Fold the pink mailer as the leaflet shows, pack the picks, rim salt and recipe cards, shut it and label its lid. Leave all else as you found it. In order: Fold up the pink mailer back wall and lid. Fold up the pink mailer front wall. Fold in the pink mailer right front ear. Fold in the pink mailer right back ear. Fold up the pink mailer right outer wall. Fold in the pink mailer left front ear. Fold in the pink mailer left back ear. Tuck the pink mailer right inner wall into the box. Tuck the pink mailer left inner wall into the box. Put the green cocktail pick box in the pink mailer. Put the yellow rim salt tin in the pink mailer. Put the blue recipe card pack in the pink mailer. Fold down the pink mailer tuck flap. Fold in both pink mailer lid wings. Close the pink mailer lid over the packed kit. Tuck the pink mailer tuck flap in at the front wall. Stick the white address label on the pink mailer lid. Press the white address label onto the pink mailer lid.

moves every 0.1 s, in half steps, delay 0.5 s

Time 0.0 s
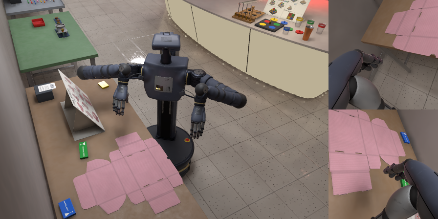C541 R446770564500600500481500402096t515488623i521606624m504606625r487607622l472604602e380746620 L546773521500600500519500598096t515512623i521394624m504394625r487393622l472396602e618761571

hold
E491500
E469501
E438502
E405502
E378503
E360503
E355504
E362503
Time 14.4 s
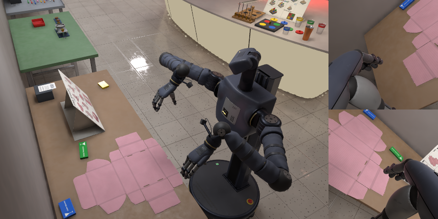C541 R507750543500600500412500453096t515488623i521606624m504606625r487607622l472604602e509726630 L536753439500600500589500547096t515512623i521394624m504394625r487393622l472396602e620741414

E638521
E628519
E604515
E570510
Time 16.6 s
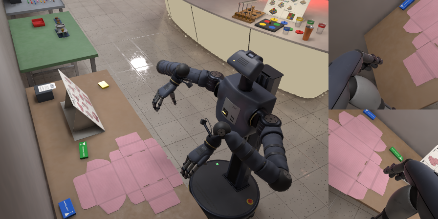C541 R507750543500600500411500453096t515488623i521606624m504606625r487607622l472604602e504739622 L536753439500600500589500547096t515512623i521394624m504394625r487393622l472396602e620741414

hold
hold
Lt502499500i500499499
Lt527482502i501494497m500494499r500498500
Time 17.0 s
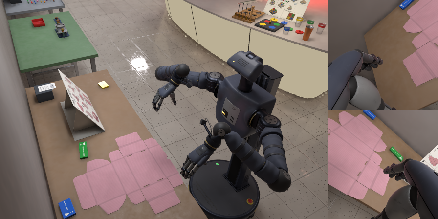C541 R507750543500600500411500453096t515488623i521606624m504606625r487607622l472604602e503744618 L536753439500600500589500547096t515512623i521394624m504394625r487393622l472396602e620742414

Lt554452492i503477488m500480496r499489496l498497498
Lt557424473i504470481m500466487r497476488l495493495
Lt526411455i504473480m500466484r496471483l491486489
Lt489427458m500478485r497480486l490484485
Lm500490491r498490492l493488488
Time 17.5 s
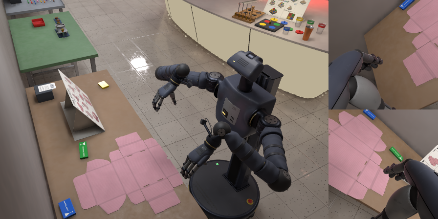C541 R507750543500600500412500453096t515488623i521606624m504606625r487607622l472604602e503744618 L536753439500600500589500547096t517511623i521394624m504394625r487393622l472396602e620742414

Lt482483490i501497496m501493492r499492492l497495494
Lt492495498i501497496m501495496l498497496
Rt502501500i500502499 Lt496498499r499496495l499496495
Rt527518502i501506497m500506499r500502499 Lm500499499
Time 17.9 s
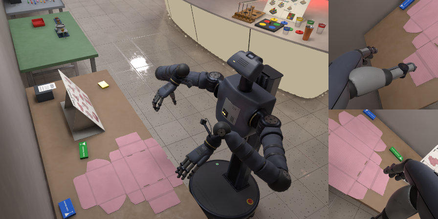C541 R507750543500600500412500453096t515488623i521606624m504606625r487607622l472604602e503744618 L536753439500600500588500547051t579425591i525363604m504356612r484366608l466387596e620742414

Rt554548492i503523487m500519496r499511496l498503498
Rt557576473i505533478m500534487r497525488l495507495
Rt526589455i505533474m500534484r496529483l491514489
Rt490573458i503522480m501526482r497520487l490516485
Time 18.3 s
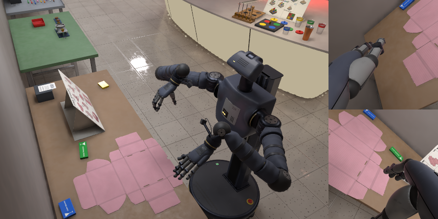C541 R507750543500600500412500453096t515488623i521606624m504606625r487607622l472604602e503744618 L536753439500600500589500547030t557397575i527358598m505347603r483356599l461381590e620742414

Rt477543475i501509490r498510492l493512488
Ri501504495m500507493r499508492l497505494
Rt491505499i500502497m500503497l499503496
R488510501501496498500t496502499l499504495 L494512499501504498500
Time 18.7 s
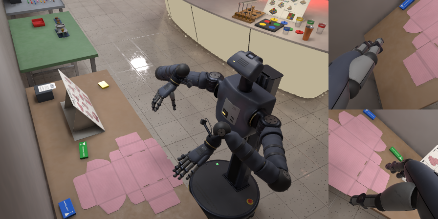C541 R507750543500600500411500453071t576545609i524628612m504633618r486625614l469607601e503744618 L536753439500600500589500547030t555396574i527357597m505347602r482355597l461379588e620742414

R462536505504488497500e518502549 L479540494501514494500
R436558508505482494500e526502572 L465564489501522489500
R425566511505480494500e526516560 L459574488501526489500
R424568509505480494500 L459576488503526490500
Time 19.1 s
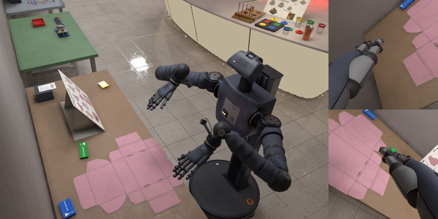C541 R507750543500600500411500453030t559602575i526641600m505652603r483640602l461619590e503744618 L536753439500600500589500547030t555396574i527357597m505347602r482355597l461379588e620742414

R425566507505478494500 L458574485503526490500
R423566506505478494500 L458572485503526490500
R423566506505480494500 L455572486500526491500
R422568508507480495500 L454572485500524491500
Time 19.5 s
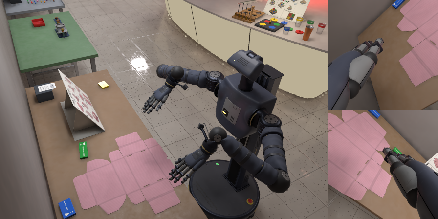C541 R498758544503600504416505445029t555604574i526641600m504653602r483644598l461621588e507746629 L531762437506600500593494536030t555396574i527357597m505347602r482355597l461379588e618746414

R421568505506478496500 L452572485501524489500
R420566502504478496500 L452572485503526490500
R420566502505480494500 L452574485502526492500l500501500
R419566504505480494500 L455570486501522494500
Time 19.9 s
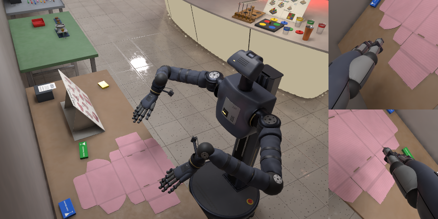C541 R482773546508599509427512433029t555604574i526641600m504653602r483644598l461621588e509752631 L522778434514599501598486516030t555396574i527357597m505347602r482355597l461379588e612752416

R420566502507478495500 L468566493501516494500
R428564501506480496500 L480558499500510496500l499496495e477512515
R447562498504486497500 L494550504498506499500e492514507
R470558498503490499500 L500538504l499496495e501516503
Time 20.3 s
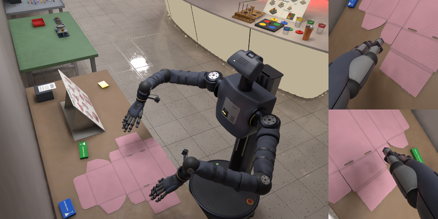C541 R465787547511598515439519423029t555604574i526641600m504653602r483644598l461621588e507757626 L512794431522598499598478497030t555396574i527357597m505347602r482355597l461379588e601757421

R490550497 L503530504
R501540498 L502520501
R504532500
R503522499
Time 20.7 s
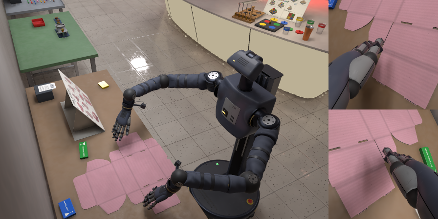C541 R449801547513597522452525416029t555604574i526641600m504653602r483644598l461621588e504761615 L506808429526596497595474486030t555396574i527357597m505347602r482355597l461381590e595761425

hold
hold
R500502500 L500502500
hold
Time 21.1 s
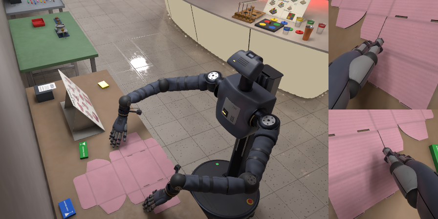C541 R446812547512597523455526415029t555604574i526641600m504653602r483644598l461621588e505765614 L506814430525597496596474486030t555396574i527357597m505346601r482355597l461380588e596763425

L501500498
R501500498
R511500496 L504500509m499501501
R521498495 L507498522
R527498496 L511498528
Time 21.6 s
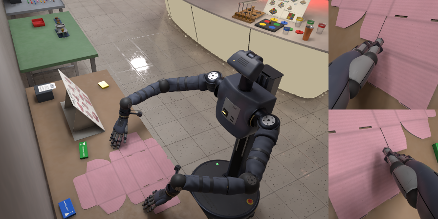C541 R447814547512597523454525415029t555604574i526641600m505654602r483644598l461621588e505765614 L506814430525597496596475486030t555396574i527357597m505346601r482355597l461380588e596763425

R529500497 L513498527m501501502
R535500493 L525500513m501500501
R545500487 L538500495m501500500
R552500486 L551500488m501500499
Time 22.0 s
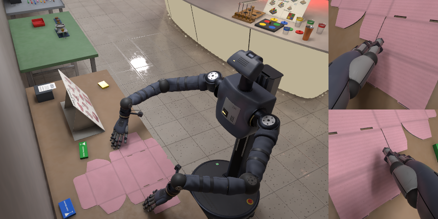C541 R449813546512597523454526415029t555604574i526641600m504654601r483644598l461621588e505766615 L507814432525597496596475486030t555396574i527357597m503347601r482355597l461380588e597764425

R555500490 L555500492m501499499
R554500500 L555500501m501500500
R554500509m502499501 L554500509
R553500516 L553500516
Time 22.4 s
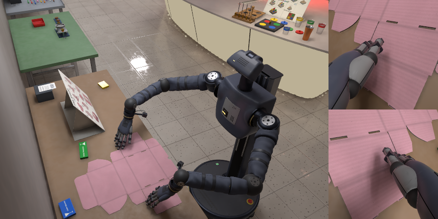C541 R456813545512597523454526415029t555604574i526641600m503654601r483644598l461621588e507766619 L512813435525597496596474486030t555396574i527357597m504346602r482355597l461379588e602764422

R553500520 L553500520m500502502
R551500524m502499501 L551500524
R548500524 L548500524e539490490
R532500516 L532502516
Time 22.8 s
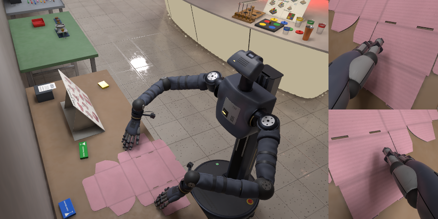C541 R468813544512597523454526415029t555604574i526641600m504654601r483644598l461621588e509767625 L524813434525597496596475486031t555396574i527357597m504345601r482355597l461379588e613764418

L512502506
R500500500m500499501 Lm501501502
hold
R500498500m499499501
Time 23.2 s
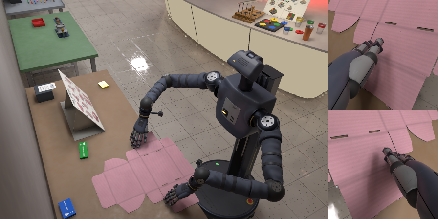C541 R479813549512597523454526415029t555604574i526641600m505653602r483644598l461621588e513767633 L535813439525597496596475486030t555396574i527357597m504346601r482355597l461379588e623763416

R505480494497500501500m499499501 L494500490503504504500m501500500
R514458485494500504500m499500501 L486500475505508512500
R536468469488500510500m500501499 L483500467507510517500m501500500
R559498449483500516500m500501499e504506504 L482498469507510517500m500501500
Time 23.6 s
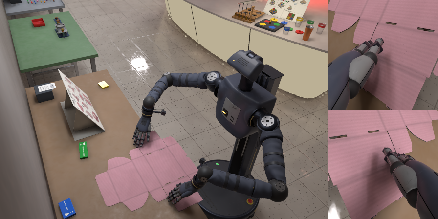C541 R480813550512597523454526415028t555604574i526641600m506653602r483644598l461621588e513767634 L536813440525597496596475486030t555396574i527357597m504346602r482355597l461379588e624763416

R570518437479500519500 L482498469507512517500m499500500
R569522434478500518500 L480500469506512519500
R568522432476500517500 L478500469506510519500
R568522432476502517500 L480502469506510519500
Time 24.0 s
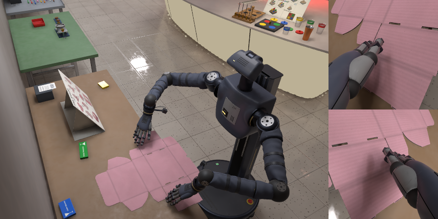C541 R484808546508598518454520414028t555604574i526641600m505653603r483644598l461621588e513766635 L534813436517598498597483481030t555396574i527357597m505347602r482355597l461379588e626763415

R569522430478502518500 L477500470506512519500
R567524429477500520500 L477500470507512517500l500501500
R563522429477500520500 L475500469507512517500
R561522428477500520500 L476500472509510518500
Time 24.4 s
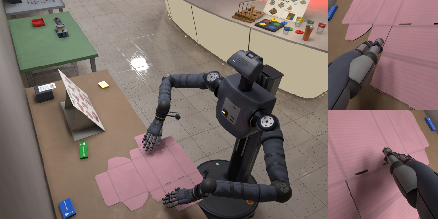C541 R498812532495600502452499412029t555604574i526641600m505653602r483644598l461621588e514772633 L529813429504600502596497472030t555396574i527357597m504346602r482355597l461379588e629765415

R559522427477500520500 L476500472508510520500l499496495
R558526431479500519500e538568443 L473500473506512519500
R541534447485500512500e534550459 L473502473505512516500l499496495
R518544464492500507500e529534479 L471500474507510517500
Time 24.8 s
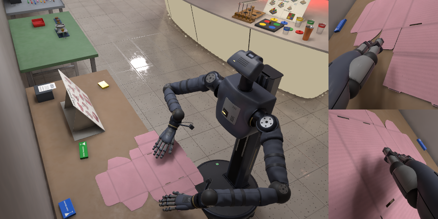C541 R512817516481597485453477415029t555604574i526641600m505653602r483644598l461621588e518787623 L523813423491599508593511464030t555396574i527357597m504346602r482355597l461381590e627768416

R503546481e522522493 L471502474506510519500
R499538493499500502500e513512500 L471504474506512519500
R498530499e509508505 L472510477507512517500
R499526502e508506506 L471516478507512517500
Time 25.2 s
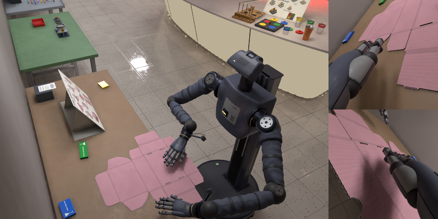C541 R524822501470591471456460420029t555604574i526641600m505653602r483644598l461621588e525801612 L517813417479597514587525457030t555396574i527357597m504346602r482355597l461380588e623772418

R496524500496500507500i501501498e514510507 L473532486504510513500
R490524497494500517500t500499501i501496504e519514507 L479548492504508509500
R487522498493502523500t500499502i502499500e521516508 L487542498
R486522497493502523500t500499502i502496503 L494518499501502503500
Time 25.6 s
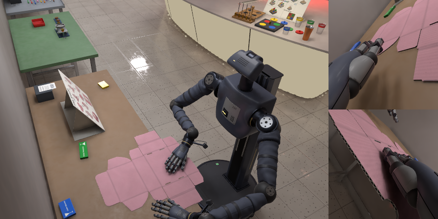C541 R524830498468590469457457420029t555604574i526643598m505653602r483644598l461621588e529804611 L511814412467592522578539452030t555396574i527357597m504346602r482355597l461380588e613776422

R486522497493502523500t499499503i502500499
R484520496495502524500t500499503i502499499 L500500500
R482520495495502524500i502496503
R482518495495502522500t501498503i502496502 L497502501
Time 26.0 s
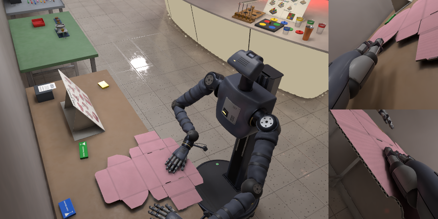C541 R523832497459583462462447424029t555605573i526644597m505654602r483644598l461621588e532807613 L506822410462588528572547449030t555396574i527357597m504346602r482355597l461380588e601778428

R486516497499502515500t501498503i503500498 L484504523
R489514499i503498499 L467506553500502500500
Rt502497503i503500498 L458506570502504501500
Ri502499499 L457506572502504501500e488512514
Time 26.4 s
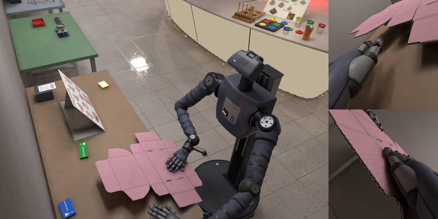C541 R520833496445571456473434430029t555605573i526644597m505654602r483644598l461621588e538810614 L506822410461588527571548449030t555396574i527357597m504346602r482355597l461380588e601778428

Rm500498502 L457508568501506503500e480508517
R493510501504502500500t502497504i500499501m500498503r499500500 L457506563501508503500e469506522
Rt500498504m500497503 L458506561502510501500e463504528
Rt501498504i499500502m500497504l500499500 L459506558502510501500e459500528
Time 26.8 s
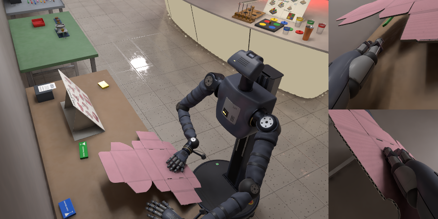C541 R519833495440565453477430432030t555605573i528644594m504655600r483645597l461621588e539811614 L501822420462588528571548448030t555396574i527357597m504346602r482355597l461379588e600781430

Rt502497503i499499503 L473506540502506501500e470500519
Rt503497503i499499503m500497504 L488502514
Rt504496504l499504495
R493512501t504496504i498499502r501500500
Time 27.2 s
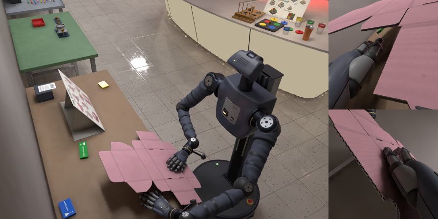C541 R519833495440565453478430432030t555604574i529644593m504655600r482645597l461621587e539811614 L491824434462587531567549444030t555396574i527357597m504346602r482355597l461379588e594782434

Rt502496504i498498502m501497503l499504494 L498502499
Rt503497503i498498503l499502497 L498502499500502500500
R493510501507502495500l500499500 L497502501502502501500
R498508504512502486500i499498503 L493498501504500504500
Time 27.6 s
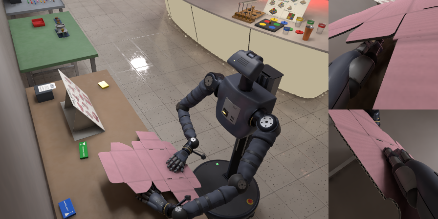C541 R519833495440565453478430432030t555604574i528644595m504654601r482645597l461619590e539811614 L488824440463587533565550443030t555396574i527357597m504346602r482355597l461379588e590782437

R501506507518504478500t503496503i499498503m501496504l499502497 L492498503506500505500
R504506506519504476500i499498503l499504495 L492496503505502507500
R504506506519502476500 L491496504505502507500
R505506507518502473500t503497502e471482490 L489496504506500505500
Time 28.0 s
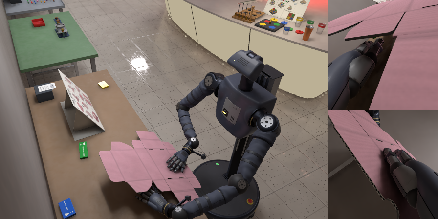C541 R519833495441566453477430432030t555604575i527644595m504654601r483645597l461620588e539811615 L488824440462586534564550442030t555396574i527357597m504346602r482355597l461379588e590782437

R504506509518502473500t503498502 L489494504508500506500
R505504507520502474500 L491494504507502508500
R505506507519502476500t502499501m501495506r499498502l500501498 L496482504501504503500t502500500i500499499
Rt498503498m502495506r499497503 L505450503491512491500t503500499
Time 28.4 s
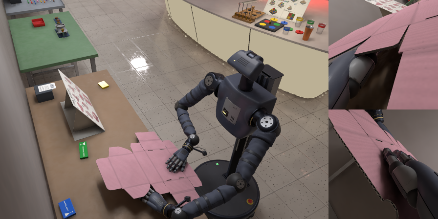C541 R522832496452578459467441426032t555603575i527645595m504654600r483645597l460621588e536809614 L486823441458583537561556444030t555396574i527357597m504346602r482355597l461379588e588782439

Rr500496505l500501498 L519424503482516482500t501500499l500501500
R495518502511502492500t497503497m502494508r500496505l500502498 L532418507478514478500t499499498
Ri500497504m502493509l499501497 L544424511476510477500t498498498e544454444
Rm501491511r499494507l499501498 L554430518476506477500t499498497l499496495
